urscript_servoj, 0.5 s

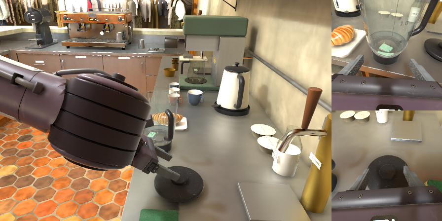R joints 69 61 -103 116 -39 -74 -30, 508 -305 82, 69 -41 -60, -51 -86 0, 80. L joints 22 24 -61 92 9 -22 -146, 563 -58 56, 76 -54 -37, -58 -82 1, 110. Torso joints 852. Camera 110 -706 513, 62 67 -41, 74 -68 2
servoj([1.2001, 1.0663, -1.7980, 2.0220, -0.6837, -1.2957, -0.5232]) # right
rq_move(70) # right
servoj([0.3755, 0.4255, -1.0708, 1.6009, 0.1542, -0.3817, -2.5424]) # left
rq_move(0) # left
set_torso([0.852])

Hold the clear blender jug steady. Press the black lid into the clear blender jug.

servoj([1.2633, 1.0235, -1.9296, 1.9478, -0.5600, -1.2587, -0.5575]) # right
servoj([0.4409, 0.2944, -1.0824, 1.4074, 0.1609, -0.3537, -2.5441]) # left
